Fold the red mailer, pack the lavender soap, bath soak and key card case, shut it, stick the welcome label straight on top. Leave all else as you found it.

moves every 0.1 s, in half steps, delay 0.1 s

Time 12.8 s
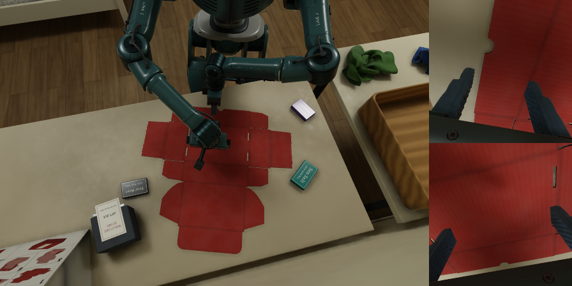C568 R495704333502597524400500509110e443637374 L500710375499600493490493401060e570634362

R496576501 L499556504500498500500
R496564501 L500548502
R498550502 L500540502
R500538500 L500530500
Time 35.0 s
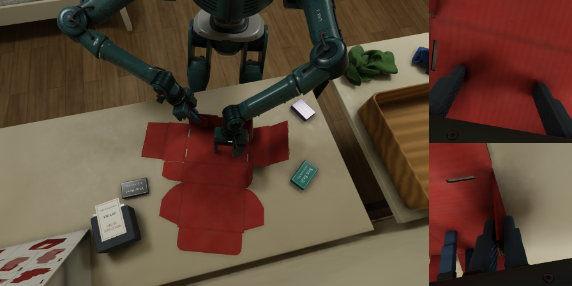C568 R485712361549586484509514599009e396640403 L513722332499599484400500509080e573629362

R502502498500498500516
R501496494500498502500
R500486492499498504525
R494456491500500508500
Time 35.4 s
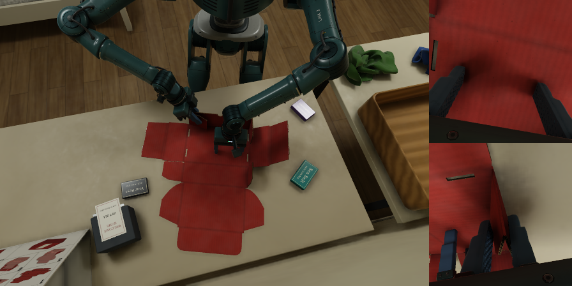C568 R486711361548586483509514599024e396640403 L513722332498599484400500509080e573629362

R491430492501498516512e503452486
R486432489500486533500
R480448486498472551520
R475460481496464558500
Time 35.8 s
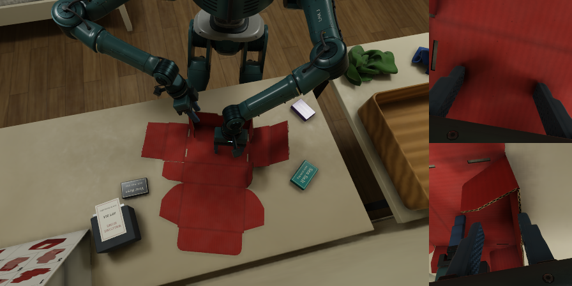C568 R483698359533593485499516599045e397632400 L513722332499599484400500509080e573629362

R469468473497460555500
R454480456498448538500
R441490437500438520500
R433498427502432511500
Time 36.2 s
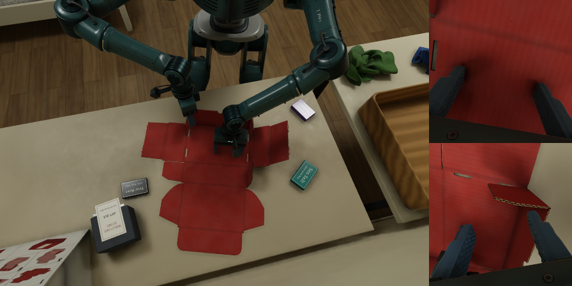C568 R474692351505599489456512589060e406621391 L513722332499599484400500509080e573629362

R434504423502430509500
R440516423502428509500
R451530421503428507500e522514480
R464550417504428503500
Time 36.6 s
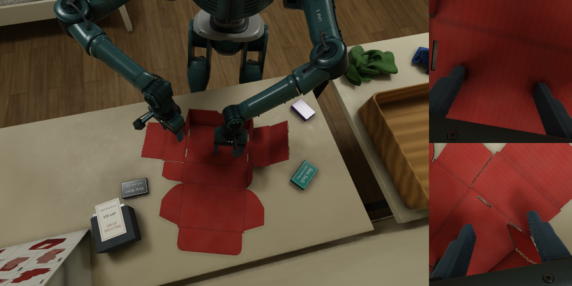C568 R463694337505600494421507561060e406623391 L513722332499599484400500509080e573629362

R476568416502432500500
R481582421502436500500
R486586430500444500500
R493584454500466500500
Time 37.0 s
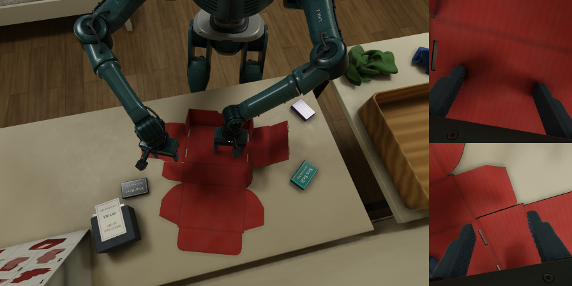C568 R458710318507600499401507513060e419634382 L513722332499599484400500509080e573629362

R496574477
R500554490
R501536496
R500520498
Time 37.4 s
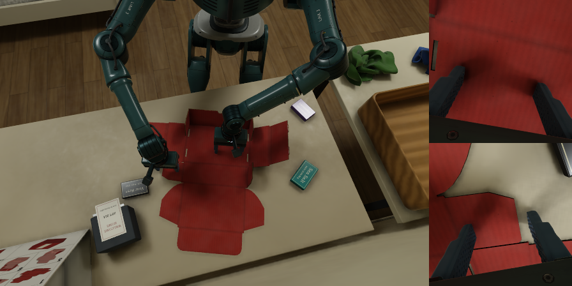C568 R457721316507600500401507508060e425641381 L513722332499599484400500509080e573629362

hold
hold
R511506504 L501528504
R522504511500502498500 L501530504
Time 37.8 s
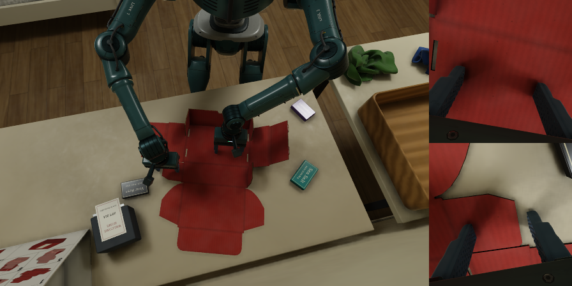C568 R458722316506600499400506508061e425641380 L513722332499599483400500509080e573629362

R525504509
R516504501
R513498498
R513492498
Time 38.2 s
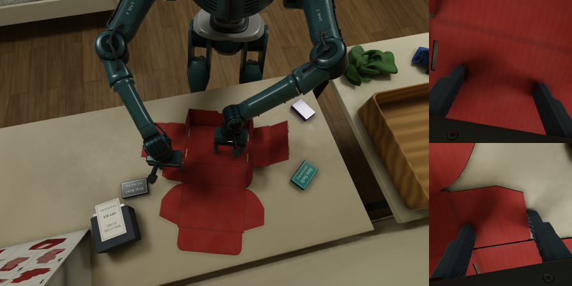C568 R460722317506600499401506509061e425641380 L513722332499599483400500509080e573629362

R515478499
R521466498
R529456498
R533458496501500494500
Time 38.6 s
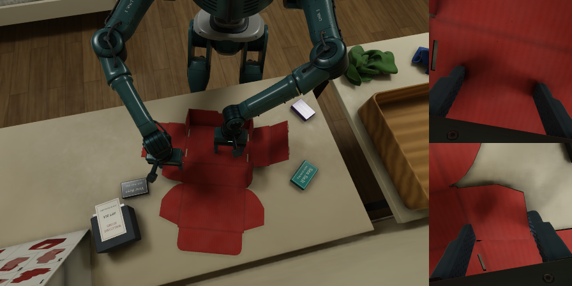C568 R461716317505600499401505509062e424639380 L513722332499599483400500509080e573629362

R508482500499500485500
R479512502498500477500
R469538504500500471500
R482542498498500467500
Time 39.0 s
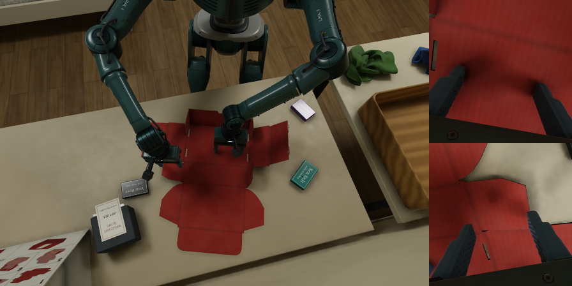C568 R459715317518598498402518509060e418639383 L513722332499599483400500509080e573629362

R511524496496500467500
R534494495496500471495
R540460494498500477500
R546442493500500482479
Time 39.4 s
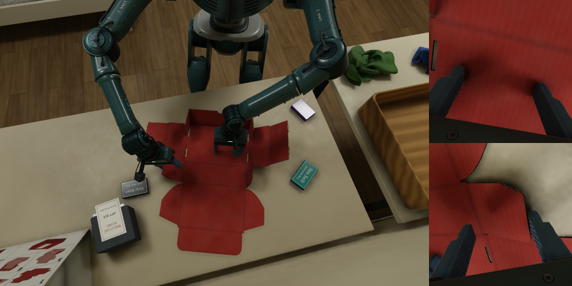C568 R463714317538592496408538508056e415643386 L513722332499599484400500509080e574629362

R486520499501500506500 L501502496500500500500
L501502496
hold
R502494498
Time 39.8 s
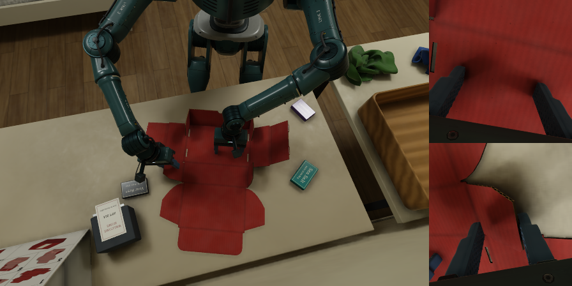C568 R462716317536593497407536508040e415644386 L513722331499599484400500509080e574629362

hold
hold
hold
R502498498500500498500 L500510502
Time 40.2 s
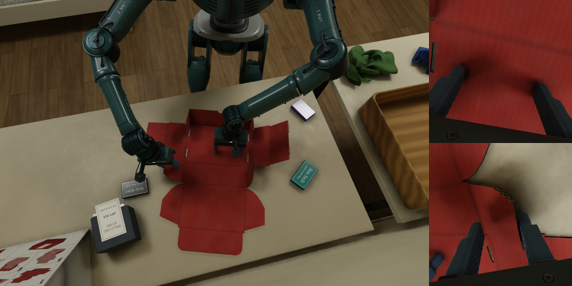C568 R462716317536593497407536508040e415644386 L513722331499599484400500509080e574628362

R506494499 L498516502
R511486498499500494500 L498520502
R515476497500500492500 L498524502
R523466496500500490500
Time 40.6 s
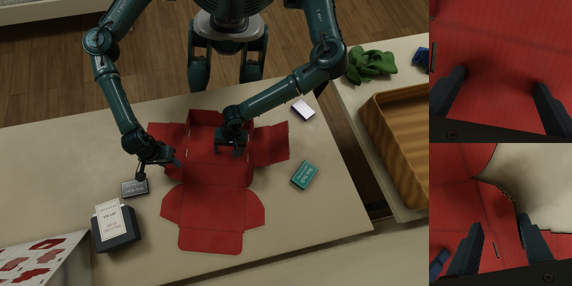C568 R464713317539592496409540508040e415643386 L513722331499599483400500509080e573629362

R536460493500500490500
R549466491500500490500
R561474490500500490485
R565496491498500491500
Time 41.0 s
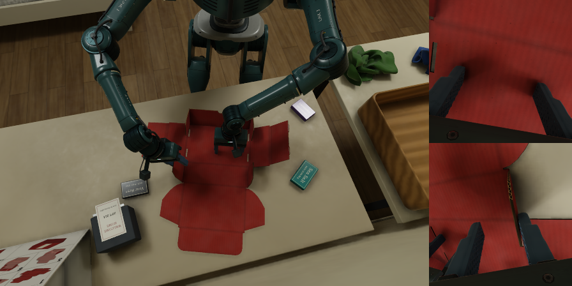C568 R472706316545589496411545508041e416642386 L513722331499599483400500509080e573629362

R563516492498500489500
R558538493500500488500
R553550492500500488500
R540552494498500487500
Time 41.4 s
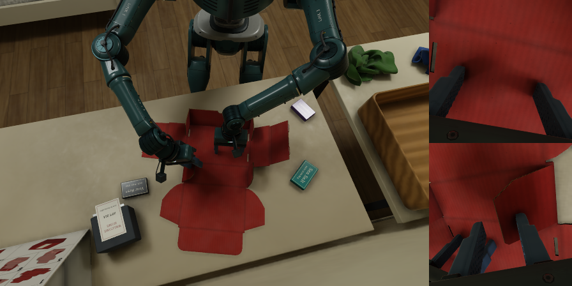C568 R486711315553585495415553508027e424648383 L513722331499599483400500509080e573629362

R524548495498500489500
R509536496
R503516496500500500515
R496476497502500511500
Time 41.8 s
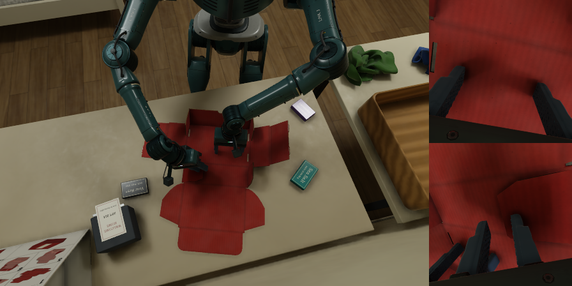C568 R489717315557582495418557507025e427652383 L513722331499599483400500509080e573629362

R486436497504504521540
R470422496511520529540e480420488
R464436499518536534540
R458452496522548535536
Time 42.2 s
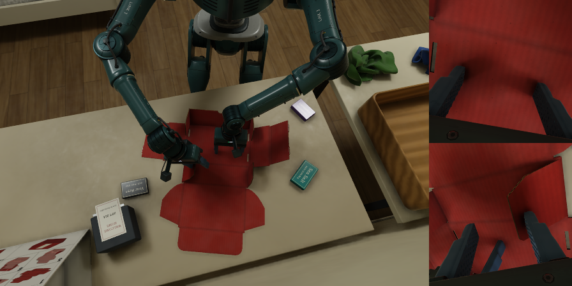C568 R485703315538592495410538522063e424638380 L513722331499599483400500509080e573629362

R456462495522554533537
R462476496521558527500
R472488496519562518500
R480498498515566509500
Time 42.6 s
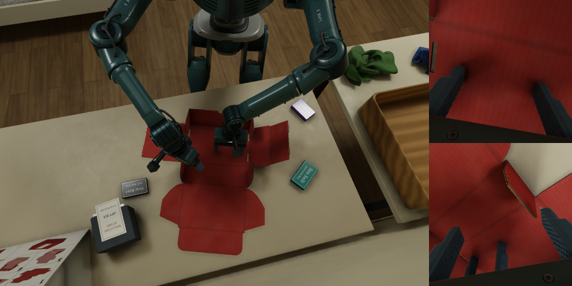C568 R477697314517598497423515562099e428629378 L513722331499599483400500509080e573629362

R486504499511568504500
R488506498510568502500
R488506498510568502500
R490506498510568502500
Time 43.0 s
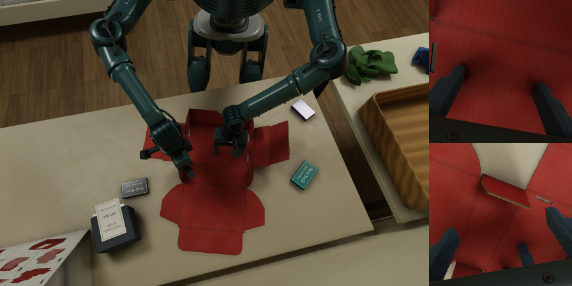C568 R475697314514599497457508590100e427629378 L513722331499599483400500509080e573629362

R490512498510568502500
R490526498508558502500e507500495
R490546498508546502500
R494570499504528501500
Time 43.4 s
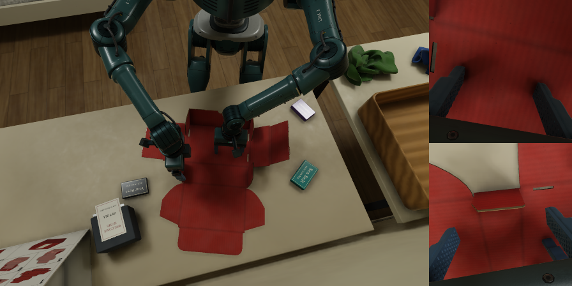C568 R472702315511599499505501600100e429629377 L513722331499599483400500509080e573629362

R496584497502510500500
R498560498
R500526498
hold
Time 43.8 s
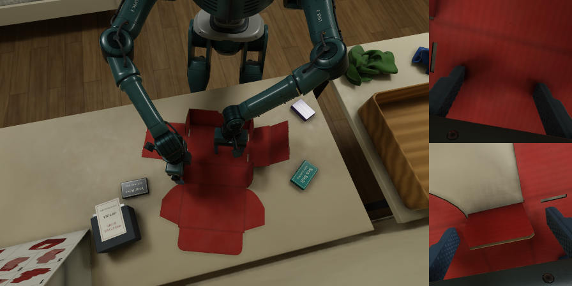C568 R472713314510599499509500600100e431635377 L513722331499599483400500509080e573629362

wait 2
R498502498
R497502495
R497504495
hold
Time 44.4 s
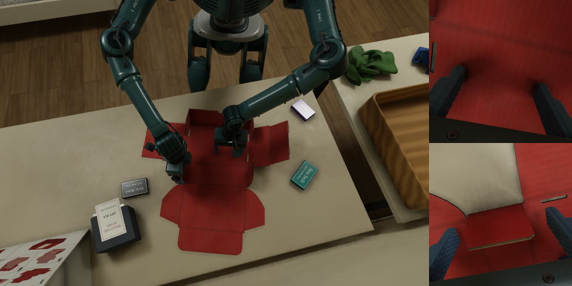C568 R472713314510599499509500600100e431635377 L513722331499599483400500509080e573629362

hold
hold
R498506510 L502528502
R496504522 L504532503
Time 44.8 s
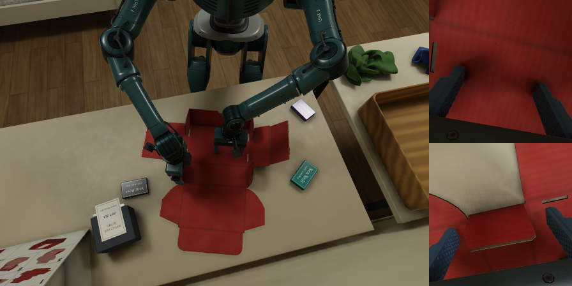C568 R472714315510599499509500600100e430635377 L513722331499599483400500509080e573629362

R497488524 L504534503
R501470525500500500510
R505462536504500499500
R505462548508500500500
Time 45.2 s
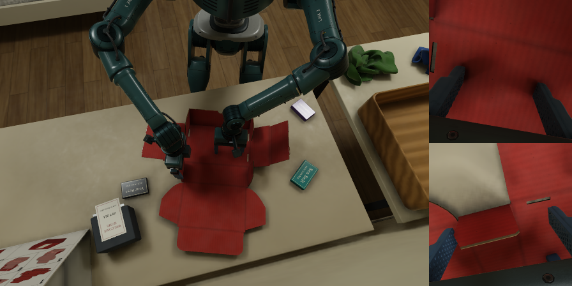C568 R472708321510599498509501600110e423630380 L513722331498599483400500509080e573629362

R507464558513498498500
R508470563516498499500
R509480567521498498500
R509490567523498498500
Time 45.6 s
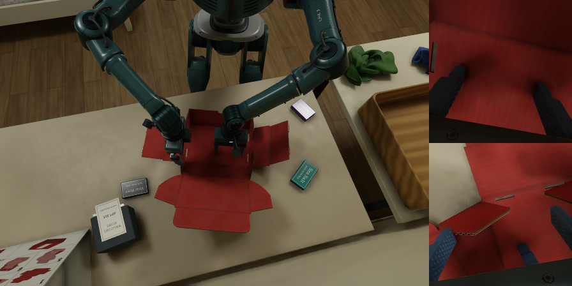C568 R473700333511599505508494599110e417625383 L513722331498599483400500509080e573629362

R505502564523498498500
R505510558521498498500
R504518550
R505522538506500499495
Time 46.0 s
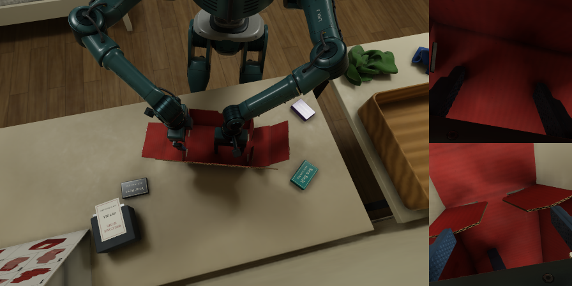C568 R474700345511598515507484598110e414625385 L513722331498599483400500509080e573629362

R502522521498500500500e493498505
R501520504492500500484
R500516492494502501500
R497512485498500502476
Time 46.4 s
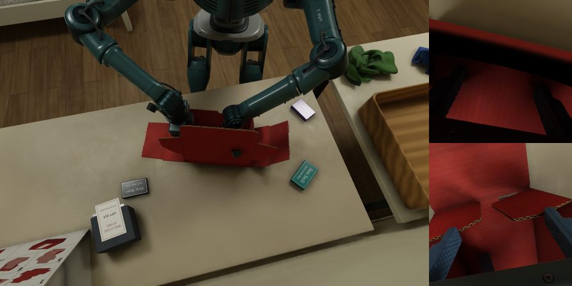C568 R474702347511599510507489599092e412625386 L513722331498599483400500509080e573629362

R496514479494500501500
R498514479487502502485
R499514484487502502500
R498512487489502502489
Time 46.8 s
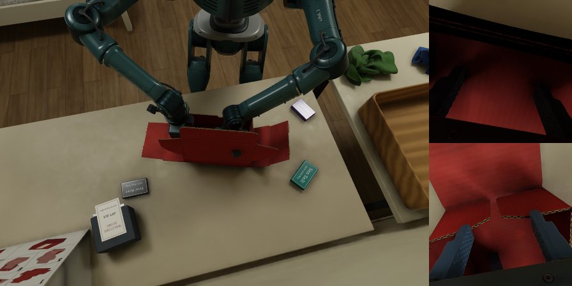C568 R474703344510599502509497600066e412624386 L513722331498598483400500509080e573629362

R498516489494500501500
R499516494498500500489 L505528505502500500460
R499518496 L510496512508500500460
R498518491 L516458522515500499460
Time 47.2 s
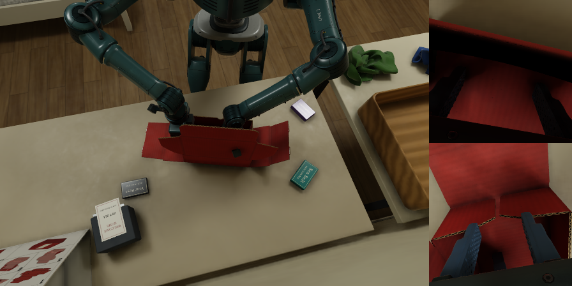C568 R474704343510599499509500600047e412625386 L514722333499599485400500509067e574629362

R497518495 L516412522516500499460
L520390522517500497460
L539396518516500499460
L565412511514500501460
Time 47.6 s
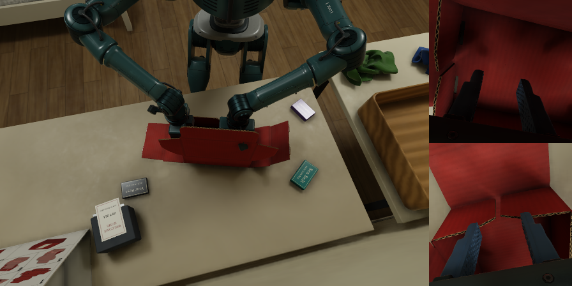C568 R474704342510599499509500600047e412625386 L518704337500600495400500509035e580620363

L591434502507500504500e592462529
L609454495e602470539
L618466491503500505500e605480548
L616470491503502505500
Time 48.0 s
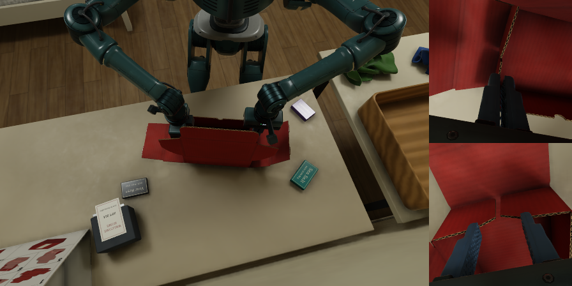C568 R474704342510599499509500600047e412625386 L541690338496600500400496509000e604611371

L617480489502500509500
L615498488502500513507
L602528488502500519500
L577556491504500523500
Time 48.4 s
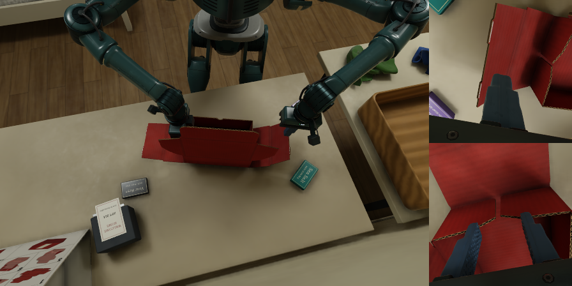C568 R474704342510599499509501600047e412625386 L562688336488599501401488509000e620613381

R498518500 L534574495504500521500
L494576499501500515500e502534498
L484550499500500508500e492514490
L492518498e498504498
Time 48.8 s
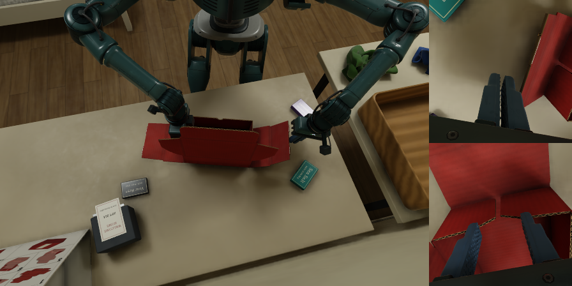C568 R474704342510599499509500600047e412625386 L567703336474597502404474509004e627623386

L500502498
hold
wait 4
L499502496
hold
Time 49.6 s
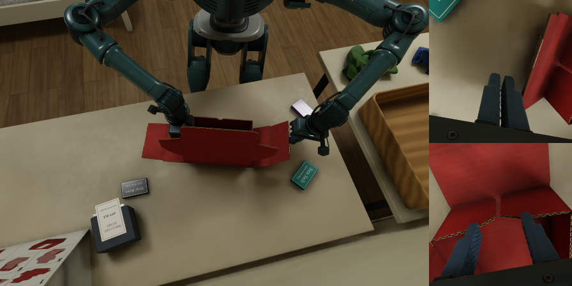C568 R474704342510599499509500600047e412624386 L567703336474597502404474509004e627623386

hold
L498502500
hold
L490494500500500500532
L448460504
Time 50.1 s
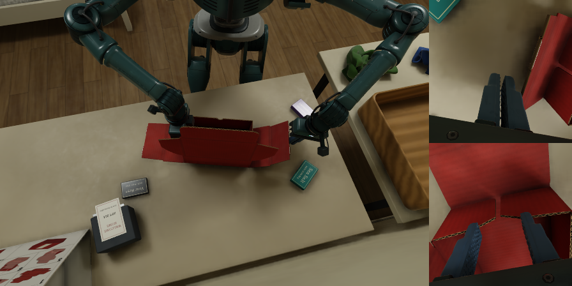C568 R474704342510599499509500600047e412624386 L567703335474597502404474509004e627623386

L402428509500498498540
L380438510500500490540e435458448
L383470511500500482540e409456437
L400500509498500477540
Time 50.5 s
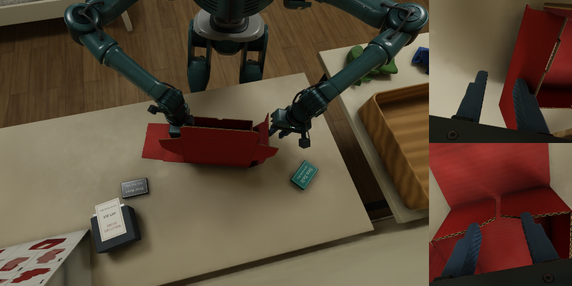C568 R474704342510599499509500600046e412625386 L545692338481598502402481508040e614615376

L419520506498500477540
L446534503498500477500
L467542504500500478500
L472546507509502485500
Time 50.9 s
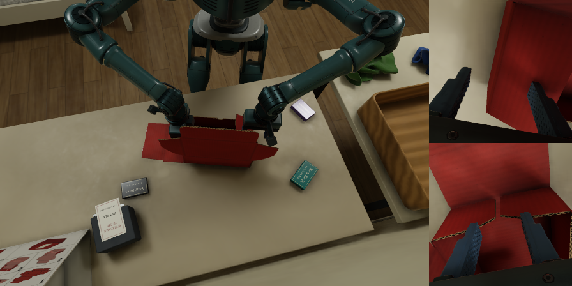C568 R474704342510599499509500600046e412625386 L532697339498600501400498508076e595614367

L473548513518502493500
L486550520523500498496
L500550522525500499480
L510548522525500499500
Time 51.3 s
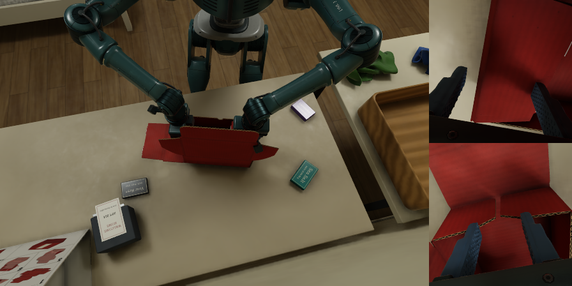C568 R474704342510599499509500600047e412625386 L529707342501599515400500508067e589622364

L512546523525500497476
L514538521525502497500
L516528522523502496474
L517518518521500496500
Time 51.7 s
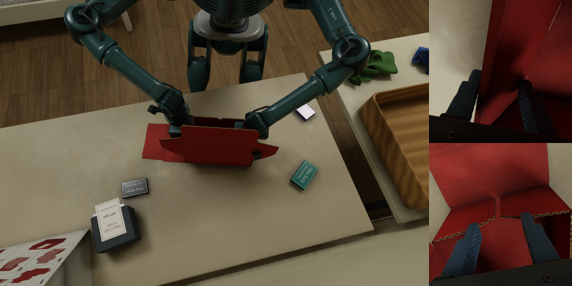C568 R474704342510599499509500600047e412625386 L531714346502595530400500509039e587628364

L516510513519500498478
L510506510515500499500
L504504509508500500491
L501512504
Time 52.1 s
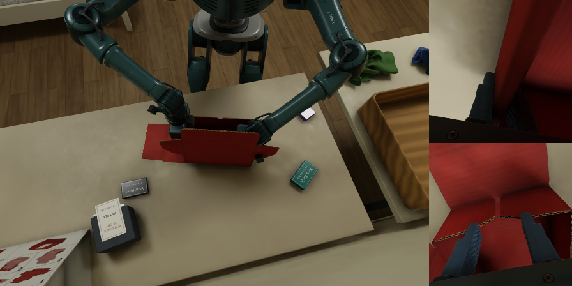C568 R474704342510599499509500600047e412625386 L534715349503591541400500508012e587632364

L499520504502502498495
L499522504
L499524504
L499526504
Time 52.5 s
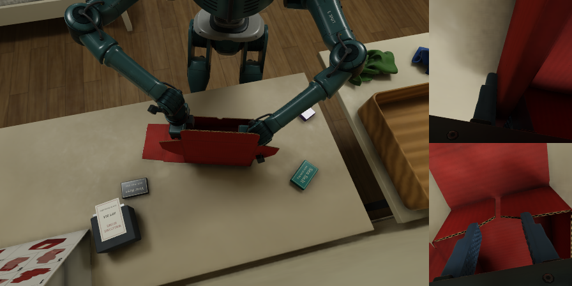C568 R474704342510599499509500600047e412625386 L534716349503591541400499507010e587632364

L499526504
L499532504
L499540504e490514500
L500546502e486518499
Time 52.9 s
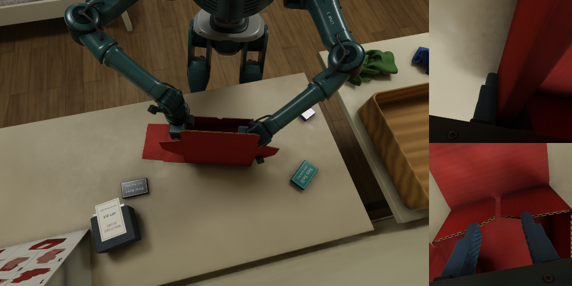C568 R474704342510599499509500600047e412625386 L534718349503591542400500507010e587633364

L500550502
L501548504
L501546506508502500504
hold
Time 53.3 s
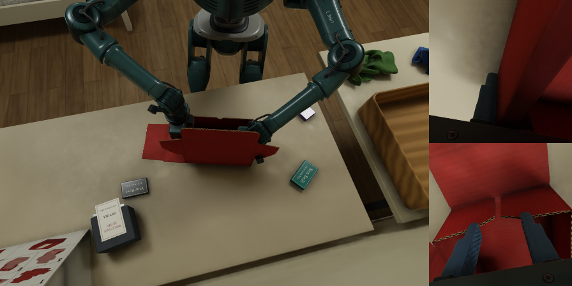C568 R474704342510599498509501600046e412625386 L534719348503593538400500508010e586633364

hold
hold
hold
L504514513
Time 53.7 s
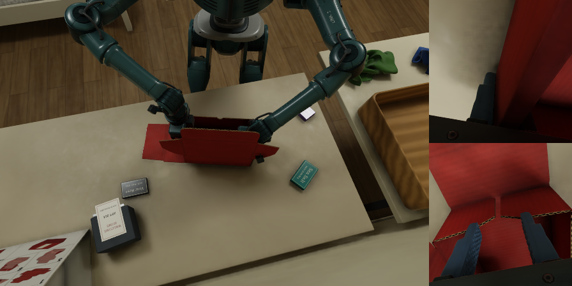C568 R474704342510599498509501600047e412625386 L534720348501594534400498507014e588633364

L501494515520502494494
L500490512
L498492510
hold
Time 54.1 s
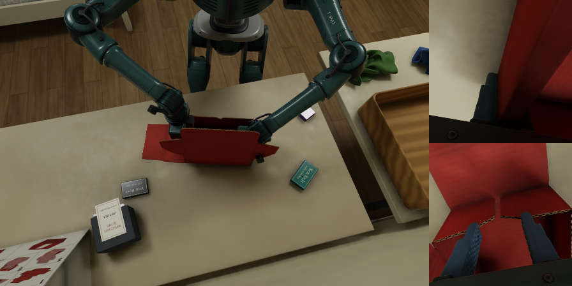C568 R474704342510599499509500600047e412625386 L534718349503592538400500507009e587632364

L499500506
L499504504510504500497
L499506504
L499514504
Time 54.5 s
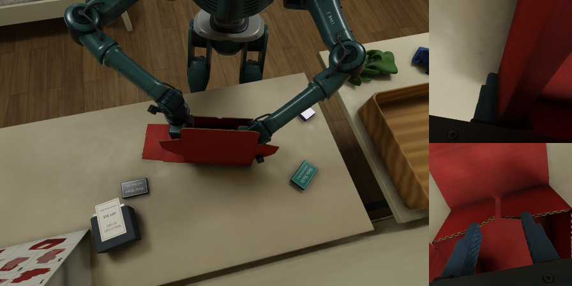C568 R474704342510599499509500600047e412625386 L534719349503592539400500507009e587633364

L501522504
L501532504
L501542504
L501544504
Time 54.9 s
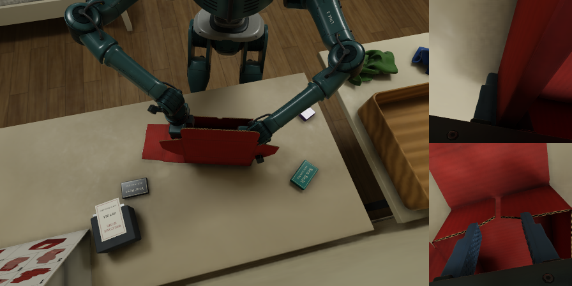C568 R474704342510599498509501600047e412625386 L534719349503592539400500507009e587633364

L503542505509502498510
L503542507511502498503
hold
hold
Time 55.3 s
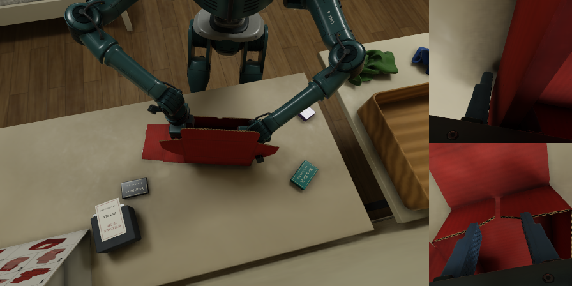C568 R474704342510599498509501600046e412625386 L534720348501594535400499507013e588633364

L504534511
hold
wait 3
R486480499502498500514
R474448499500490502500
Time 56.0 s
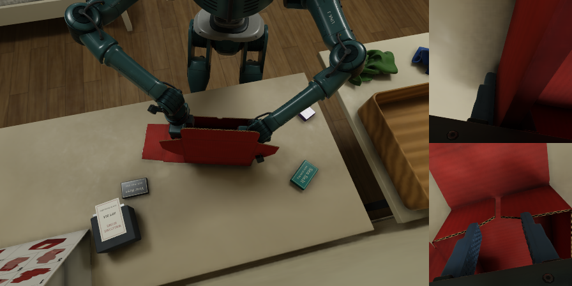C568 R474704342510599499509501600046e411624387 L534720348501594534400499507013e588633364

R464448495498466502500
R456480495497444504500
R446502495497432505500
R442508494497428505500
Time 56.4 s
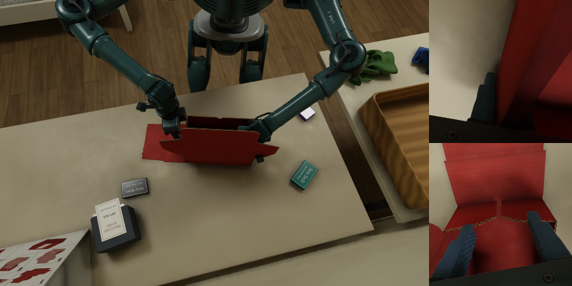C568 R465695343509600499480503598060e405621392 L534720348501594534400499507013e588633364

R440510496497428505500e475498524
R442510496497428504500 L506534511519504496496
R444514497497428505500 L506530511
R448522496497430505500 L506528511
